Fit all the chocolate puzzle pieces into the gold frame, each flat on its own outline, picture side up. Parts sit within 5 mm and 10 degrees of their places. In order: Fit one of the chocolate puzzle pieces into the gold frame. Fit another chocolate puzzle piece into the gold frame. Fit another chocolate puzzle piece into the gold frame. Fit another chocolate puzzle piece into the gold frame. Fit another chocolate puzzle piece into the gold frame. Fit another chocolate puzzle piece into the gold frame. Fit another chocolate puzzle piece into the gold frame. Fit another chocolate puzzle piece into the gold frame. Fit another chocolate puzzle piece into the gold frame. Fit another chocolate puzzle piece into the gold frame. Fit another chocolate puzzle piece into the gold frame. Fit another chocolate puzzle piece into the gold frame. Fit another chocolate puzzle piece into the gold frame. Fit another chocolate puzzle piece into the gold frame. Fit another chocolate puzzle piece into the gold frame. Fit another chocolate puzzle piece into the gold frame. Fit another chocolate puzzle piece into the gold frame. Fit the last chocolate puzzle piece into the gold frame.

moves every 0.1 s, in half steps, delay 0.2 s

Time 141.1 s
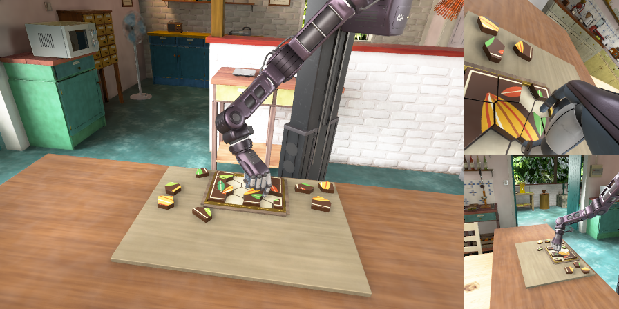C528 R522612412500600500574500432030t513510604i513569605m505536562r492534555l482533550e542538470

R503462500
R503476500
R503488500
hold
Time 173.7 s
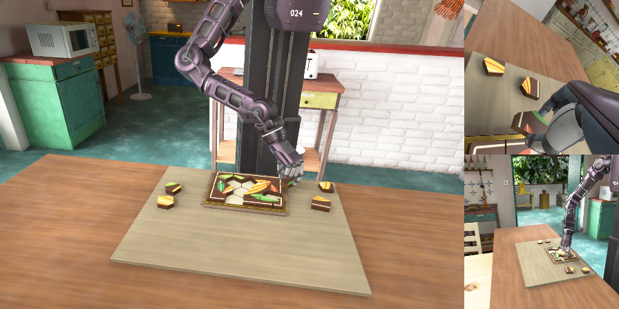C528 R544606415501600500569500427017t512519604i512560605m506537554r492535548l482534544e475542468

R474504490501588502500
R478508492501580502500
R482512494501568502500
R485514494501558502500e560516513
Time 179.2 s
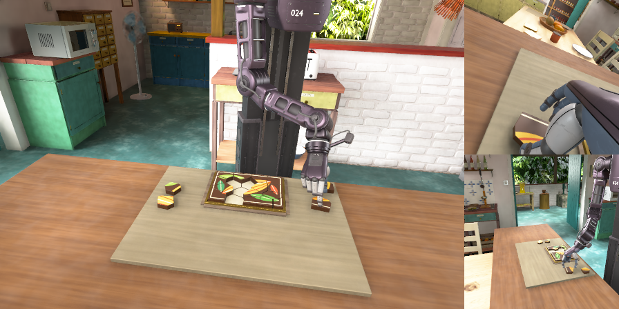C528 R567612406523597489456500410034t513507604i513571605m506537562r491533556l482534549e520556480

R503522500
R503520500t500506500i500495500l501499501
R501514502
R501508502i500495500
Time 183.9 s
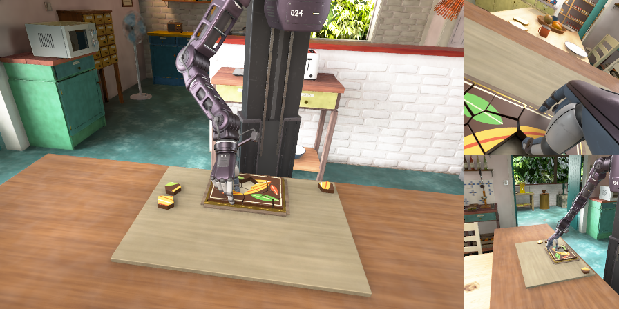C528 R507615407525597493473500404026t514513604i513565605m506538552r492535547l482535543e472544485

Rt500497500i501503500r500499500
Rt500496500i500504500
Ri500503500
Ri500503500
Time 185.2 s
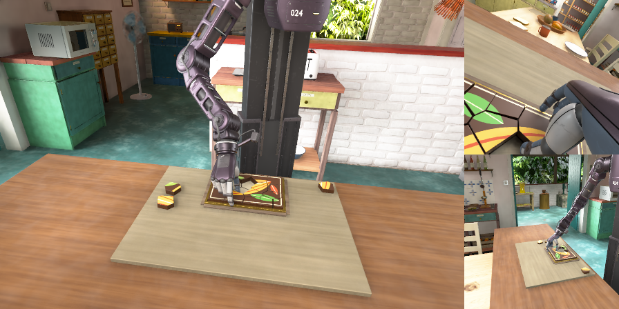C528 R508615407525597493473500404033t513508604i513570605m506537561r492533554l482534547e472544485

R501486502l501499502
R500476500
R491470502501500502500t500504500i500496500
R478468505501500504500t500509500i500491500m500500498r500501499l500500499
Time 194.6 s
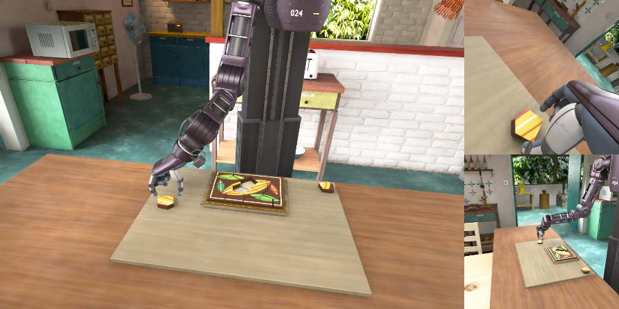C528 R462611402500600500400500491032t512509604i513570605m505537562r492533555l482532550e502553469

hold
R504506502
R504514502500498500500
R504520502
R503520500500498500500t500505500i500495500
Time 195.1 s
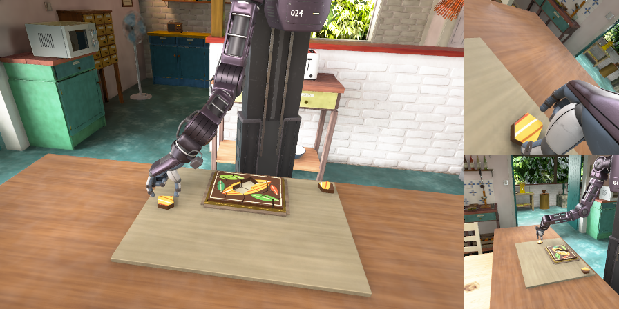C528 R461612402500600500400500492032t512509604i513570605m505537562r492533555l482532550e502552469

R501514502
R500508500t500505500i500495500
Rt500504500i500495500
Rt500499500i500499500
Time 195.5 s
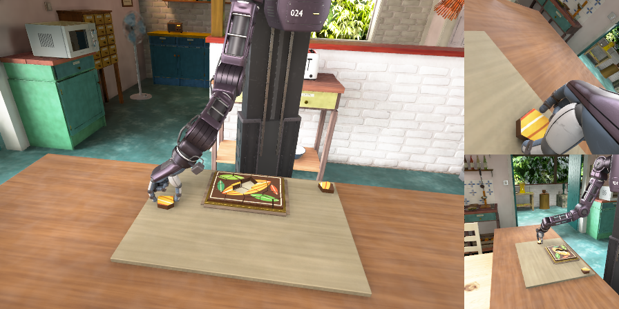C528 R462616402500600500400500490027t513512604i513567605m505537562r492533555l482532550e502552468

Rt501504500i501496500m500500499l500501500
Rt501508499i501493499m500500497r500500498l501501498
hold
Rt500509499i500492499m500500497r500500497
Rm500500497l500500498
Rt500508499r500500498l500500498
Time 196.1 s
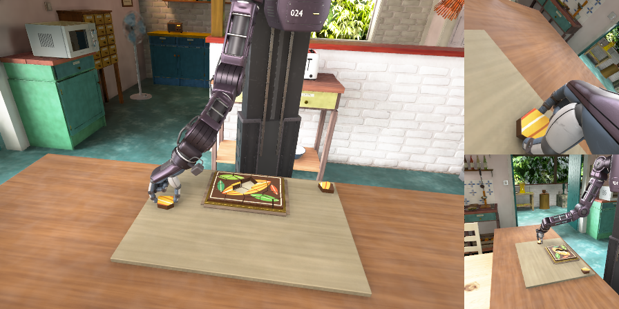C528 R462616402500600500400500490024t513514604i513564605m505537560r492533554l482533548e502552468

Ri501492499m500500497r500500498
R503496500
R503492500m500500498r500500498l500501498
R503484500
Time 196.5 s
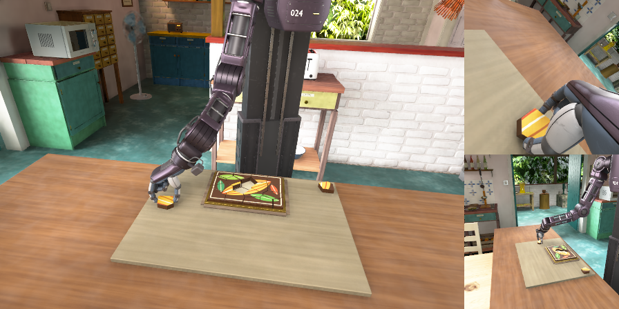C528 R462616402500600500400500490024t513514604i512564605m505537557r492533552l482533546e502552468

R501476502
R501468502500496500500
R503464503500490500500m500501499r500501499
R504468502500482500500
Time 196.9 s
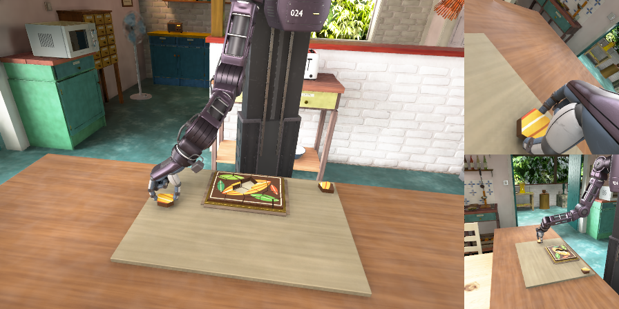C528 R462613401500600500400500490024t513514604i512564605m505537555r492533550l482534544e502552468

R504474502500472500500
R504482502500462500500
R504490502500450500500
R504496502500440500500r500501499
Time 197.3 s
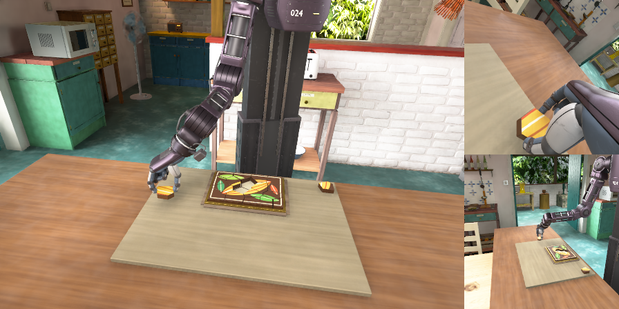C528 R462607402500600500402500479025t513514604i512564605m505538554r492534549l482534544e500553473

R507500502500430500500
R507500502500420500500e423482554
R511500504499410498500
R512498505499402498500
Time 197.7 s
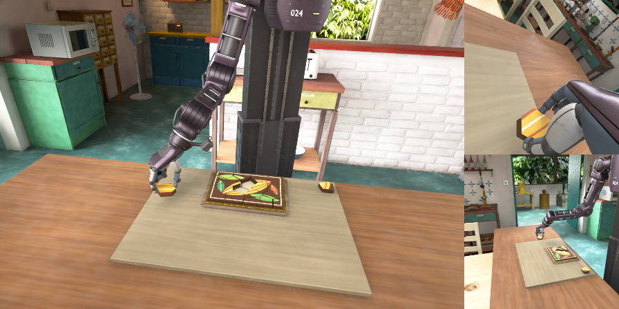C528 R463606402500600501417500444025t513514604i512564605m505538554r492535548l482534544e493553482

R517498504499396498500
R517498504499398498500
R517500504499406498500
R517500504500414497500
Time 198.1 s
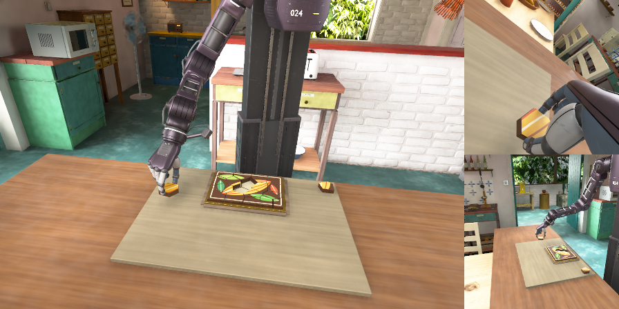C528 R465606403500600500468500405025t513514604i513564605m505538554r492535548l482534544e473545490

R515500506502420499500
R511496507501424502500
R512496505500424500500
R524496506499414498500
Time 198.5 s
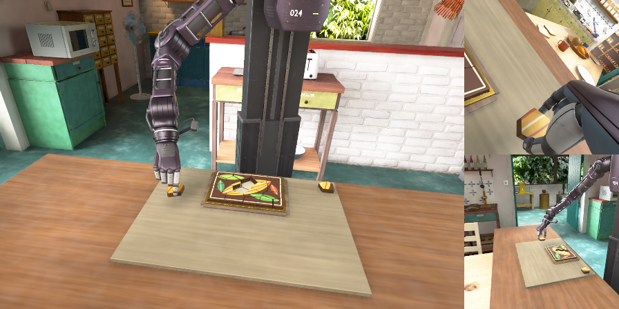C528 R469607404500600501529500404025t513514604i513564605m505538554r492535548l482534544e455529482

R535496507500400497500
R539496509499394498500
R542498510500396500500
R546500511500402500500
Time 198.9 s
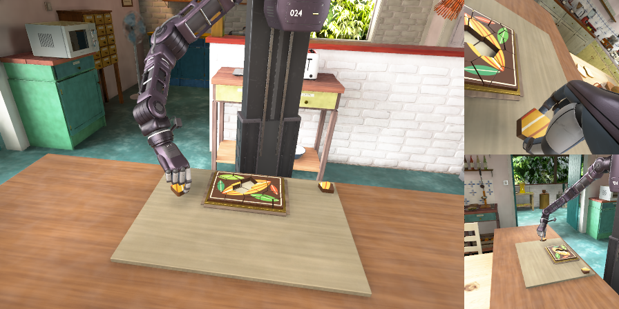C528 R472606405500600500577501436025t513514604i513564605m505538554r492535548l482534544e457528474

R548498514500406500500
R550498516500416500500e531492440
R550498516501422502500e524482444
R550498516501432502500e519480451
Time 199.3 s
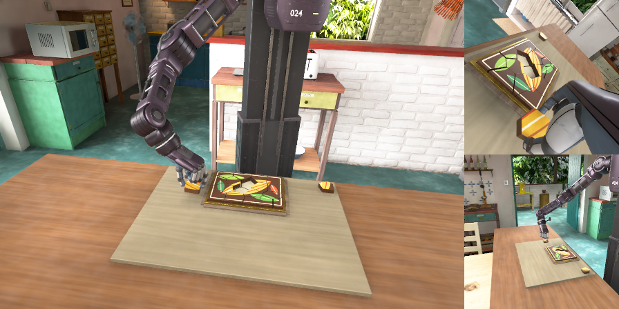C528 R481606407500600500600500498025t513514604i513564605m505538554r492535548l482534544e465530462

R550498516500440500500e519486461
R551498517500448500500e517488467
R552498516500452500500e517488470
R551498517500460500500e515490472
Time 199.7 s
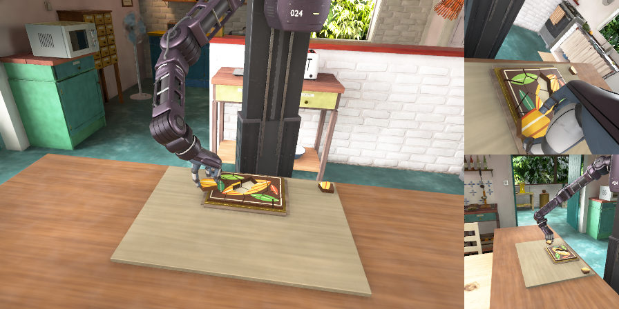C528 R490606410500600500589500545025t513514604i513564605m505538554r492535548l482534544e469527452

R550498516500466500500e515492477
R547500516500472500500e515492480
R543500514500478500500e515494480
R539500512500482500500e513492481
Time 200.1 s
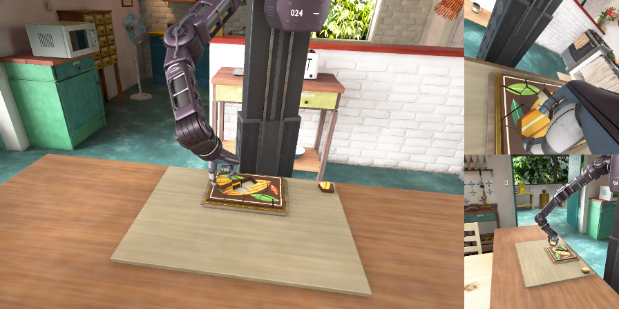C528 R500606413500600500572500569025t513514604i513564605m505538554r492535548l482534544e472525447

R536502512500486500500e513494481
R533506512500490500500e514498483
R529510510500492500500e517502489
R522512508500494500500e516506492
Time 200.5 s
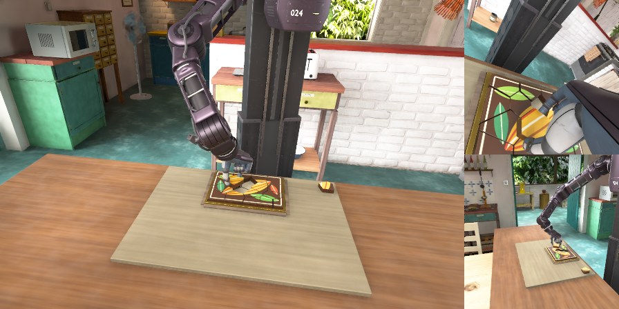C528 R508607415500600500562500578025t513514604i513564605m505538554r492535548l482534544e474523443

R515512506500496500500
R511510504
R507508505500498500500
hold
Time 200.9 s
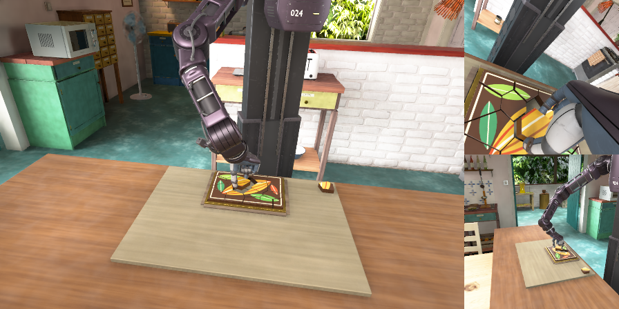C528 R512609417500600500559500581025t513514604i513564605m505538554r492535548l482534544e477524441

hold
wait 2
R504502502
R504506502
R503510503
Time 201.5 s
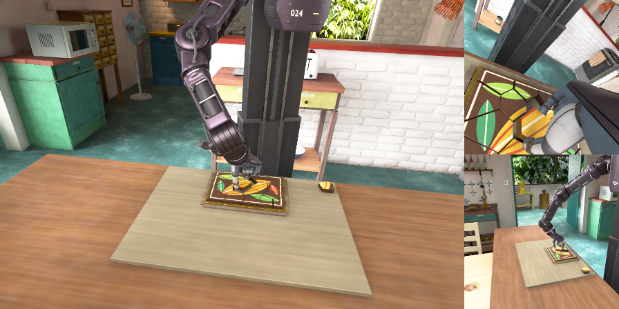C528 R513610417500600500558500581025t513514604i513564605m505538554r492535548l482534544e478525441

R501510502
R501508502
R501506502t500506499i501494499
R501506502t500502500i500498500
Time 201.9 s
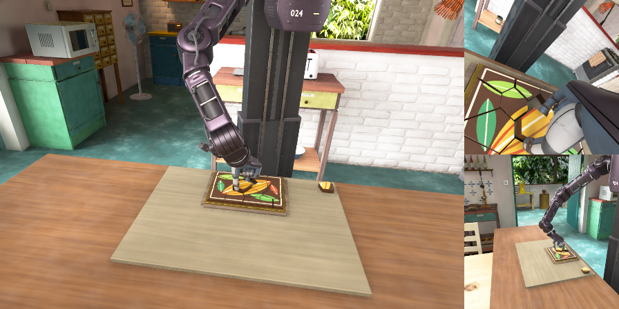C528 R513612417500600500558500581025t513514604i513564605m505538554r492535548l482534544e480526441

Rt500499500i500501500
Rt500497500i500503500
Rt500496500i500504500
hold
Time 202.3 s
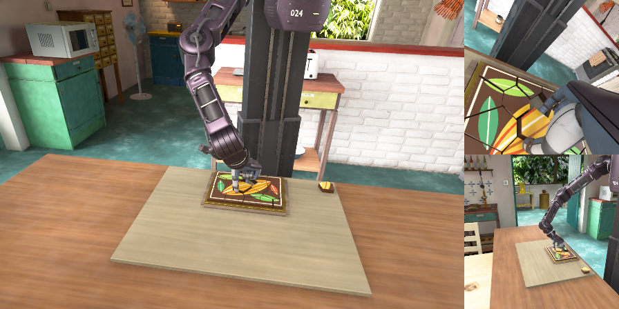C528 R513613417500600500558500581026t513513604i512565605m505538554r492535548l482534544e481527441

Rt500497500
hold
Rt500498500
hold
hold
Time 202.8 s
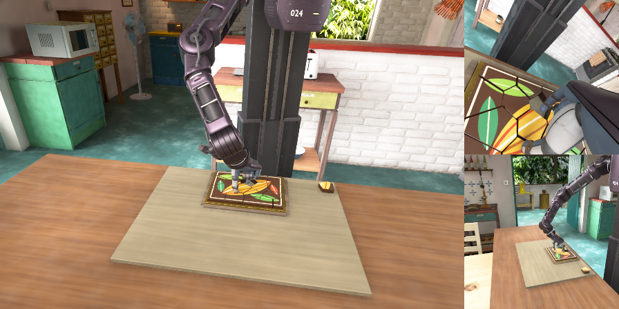C528 R513613417500600500558500581031t513509604i512569605m505538554r492535548l482534544e481527441

R502498509494500505500
R504494517489500509500t500499500
R503496526483500511500t500500501m500499502r500500502l500500501
R505498527483500511500t500501500m500499504r500500503
R505502525485500510500m500499506r500499503l500499505
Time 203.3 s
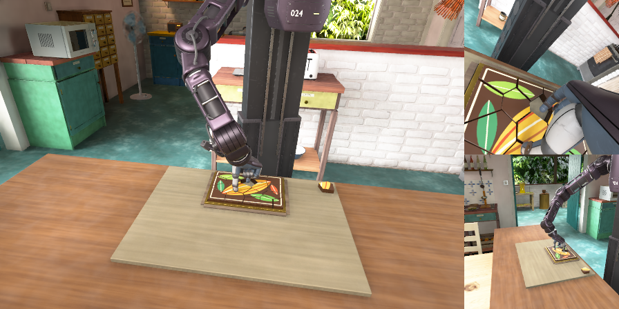C528 R513613419496600495558506581032t513509604i512569605m505538554r492535548l482534544e478526442

R504504517489502506500m500500505r500498503
R502504512495502504500m500500504r500498503
R498504510
Rr500500502l500500501
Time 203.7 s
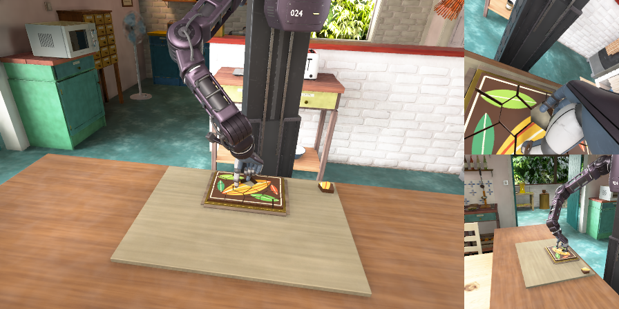C528 R513613423490599486558517580031t513510604i512569605m505537560r492533552l482533549e473524445

R498500504m500500501
hold
Rr500501501
R503496500
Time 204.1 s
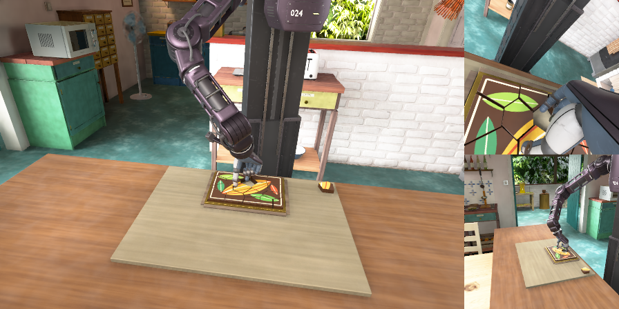C528 R513614424490598486558517580031t513510604i512569605m505537562r492533554l482533550e472524445

R504494499
R503490497506500495500
R500488497515498490500
R499488496520500486500
R499490496520500486500
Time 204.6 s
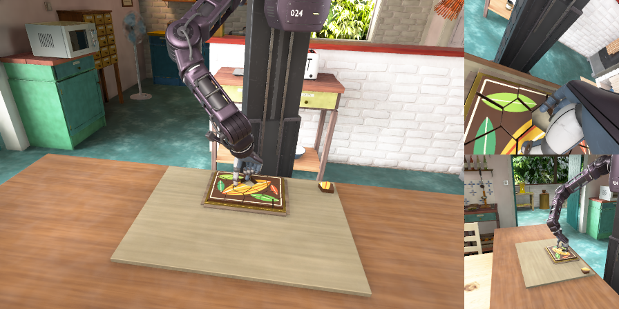C528 R513613423491599488558516580031t513510604i512569605m505537562r492534555l482533550e472524445

R500494497512500490500
R503498500506500495500
hold
hold
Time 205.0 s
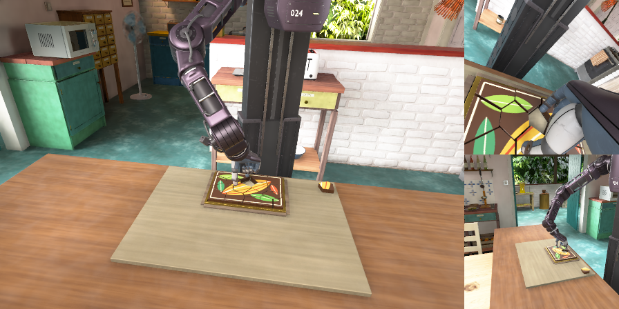C528 R513611423500600500558501581031t513510604i512569605m505537562r492534555l482533550e474525444

hold
R504496502500504500500
R510494502500510500500t500501500i500499500
R520490502500520500500
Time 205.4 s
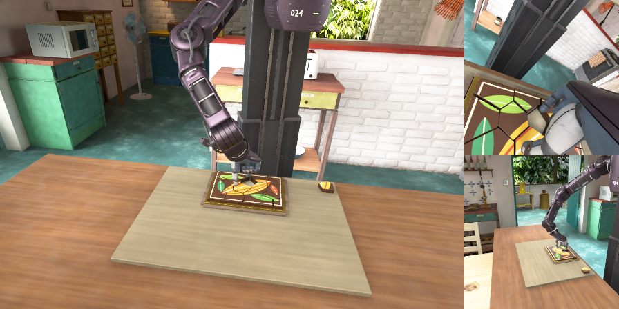C528 R513611423500600500559500581031t513510604i512569605m505537562r492534555l482533550e475525444

R531486503500530500500
R544482503500544500500
R554482505498558501500e476490512
R566486505498572501500
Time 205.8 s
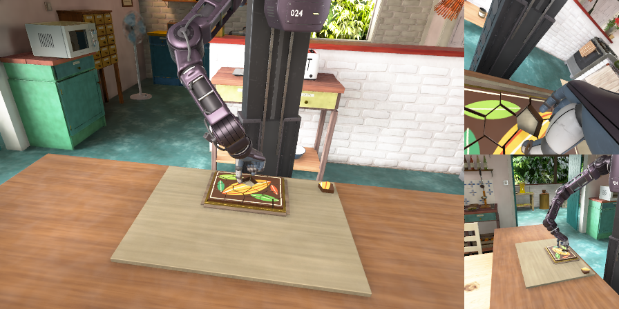C528 R517609423500600500570500571030t513510604i512568605m505537562r492534555l482533550e473524445

R575490505500580500500
R575494505500580500500
R572498505500578500500
R571500504499574498500
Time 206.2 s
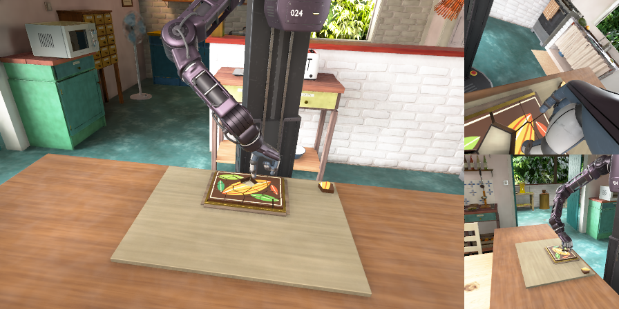C528 R530607424499600500596501529029t513510604i512568605m505537562r492534555l482533550e469523448

R572498505500574497500e510538531
R572498508500572497500e519564557
R570498506500574500500
R579500504498584501500
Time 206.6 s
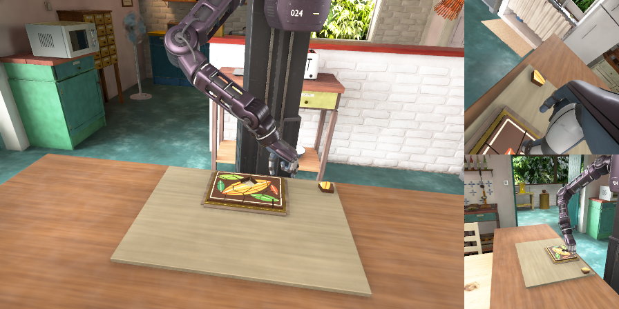C528 R544606424500600501598500479029t513510604i512568605m505537562r492534555l482533550e470527451

R587502501498596501500
R584504501498598501500
R578508503498594501500
R568514503500580503500
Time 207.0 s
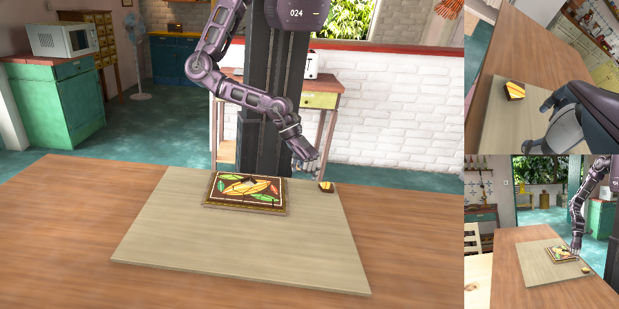C528 R560606425501600501571500430029t513510604i512568605m505537562r492534555l482533550e481545468

R558518504500568503500
R547518503500552503500
R535518505500540503500e575506521
R524516504500526503500
